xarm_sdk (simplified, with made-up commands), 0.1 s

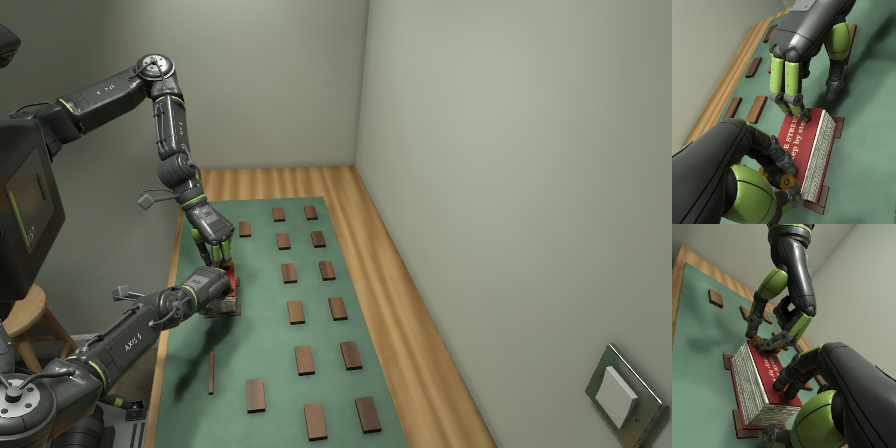R 413 -64 883, 23 40 -89, 44 77 46, 34, tips 15 23 124, 24 71 125, 6 71 125, -10 40 66, -21 39 59. L 410 45 896, 0 1 -100, -70 72 1, 7, tips 16 -36 124, 24 -59 125, 6 -58 124, -10 -41 58, -21 -40 53. Base. Camera 481 -882 1587, 19 82 -53, 98 -19 6
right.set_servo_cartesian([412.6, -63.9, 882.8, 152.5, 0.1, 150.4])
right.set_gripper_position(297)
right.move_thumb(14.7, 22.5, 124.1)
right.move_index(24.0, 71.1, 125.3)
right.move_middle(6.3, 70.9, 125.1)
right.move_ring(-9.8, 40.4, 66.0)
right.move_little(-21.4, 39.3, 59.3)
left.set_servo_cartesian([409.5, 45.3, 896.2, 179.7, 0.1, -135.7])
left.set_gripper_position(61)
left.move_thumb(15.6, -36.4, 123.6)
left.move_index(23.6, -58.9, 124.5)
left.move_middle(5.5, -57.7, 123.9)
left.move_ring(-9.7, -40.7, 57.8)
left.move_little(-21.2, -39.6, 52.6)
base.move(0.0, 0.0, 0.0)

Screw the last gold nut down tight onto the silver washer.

right.set_servo_cartesian([412.4, -64.3, 878.3, 153.2, -0.2, 150.4])
right.move_thumb(14.9, 22.3, 124.1)
right.move_middle(6.8, 70.5, 125.8)
right.move_ring(-9.8, 40.4, 66.1)
right.move_little(-21.4, 39.5, 59.3)
left.set_servo_cartesian([410.2, 45.1, 895.2, 179.6, 0.1, -147.8])
left.set_gripper_position(0)
left.move_thumb(18.7, -63.4, 111.5)
left.move_index(21.3, -46.1, 119.1)
left.move_middle(5.5, -47.3, 119.0)
left.move_ring(-9.9, -41.0, 57.1)
left.move_little(-21.2, -40.6, 51.3)
base.move(0.0, -0.1, 0.0)
